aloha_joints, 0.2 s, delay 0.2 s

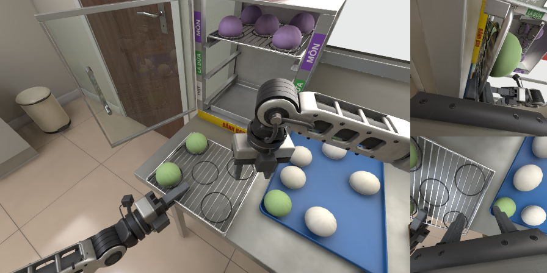R joints 64 33 -73 116 -108 101 72, 363 -96 104, 0 0 -100, 10 -99 0, 62. L joints -7 44 -48 107 35 22 78, 354 73 29, 70 -72 2, -2 0 100, 5. Torso joints 397. Base. Head 3 47. Camera 120 4 490, 68 4 -73, 5 -100 0
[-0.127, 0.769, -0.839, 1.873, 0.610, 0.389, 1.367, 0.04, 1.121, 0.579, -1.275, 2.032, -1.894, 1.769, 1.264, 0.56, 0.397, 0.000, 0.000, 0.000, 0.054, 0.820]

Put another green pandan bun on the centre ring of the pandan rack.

[-0.125, 0.767, -0.843, 1.868, 0.606, 0.404, 1.368, 0.00, 1.071, 0.766, -1.281, 2.154, -1.908, 1.709, 1.096, 0.75, 0.397, 0.000, 0.000, 0.000, 0.052, 0.820]
